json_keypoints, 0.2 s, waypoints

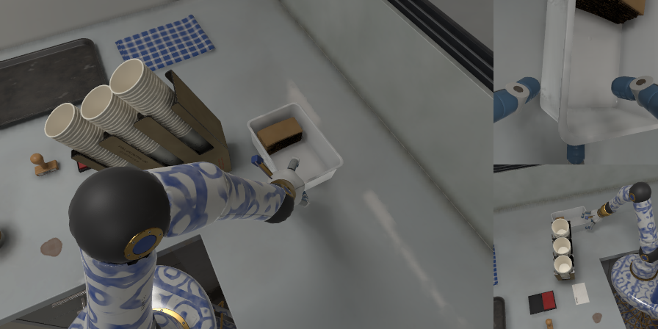R 521 -154 80, 63 0 -77, 38 -87 31, 72, tips 0 -44 147, 38 22 147, -38 22 147. Base. Camera 114 -208 831, 48 20 -86, 35 -94 -3
{"arm": {"points": [445.1, -153.7, 173.0, 503.9, -114.2, 65.9, 538.6, -193.9, 94.6], "thumb": [0.0, -43.8, 147.1], "index": [38.1, 21.6, 146.8], "middle": [-37.8, 21.9, 147.1]}, "base": [0.0, 0.0, 0.000]}

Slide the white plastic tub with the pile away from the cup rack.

{"arm": {"points": [455.4, -152.6, 150.4, 514.5, -112.9, 43.6, 549.6, -192.2, 72.6], "thumb": [0.0, -43.2, 146.4], "index": [38.1, 21.6, 146.9], "middle": [-37.7, 21.9, 147.2]}}
